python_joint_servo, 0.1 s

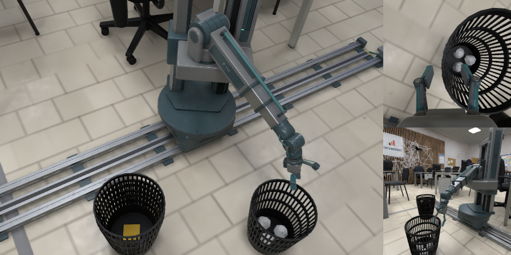R joints -43 67 73 73 1 -44 157, 521 444 325, 27 28 -92, 89 -44 13, 62. Torso joints 280. Base. Camera 1399 -143 1772, -62 6 -78, -2 100 9
arm.servo_j([-0.749, 1.172, 0.073, 0.073, 0.024, -0.772, 2.745])
arm.gripper.move(0.062)
torso.move(0.280)
base.move(0.000, 0.000, 0.000)

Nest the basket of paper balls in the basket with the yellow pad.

arm.servo_j([-0.748, 1.117, 0.081, 0.081, 0.026, -0.718, 2.742])
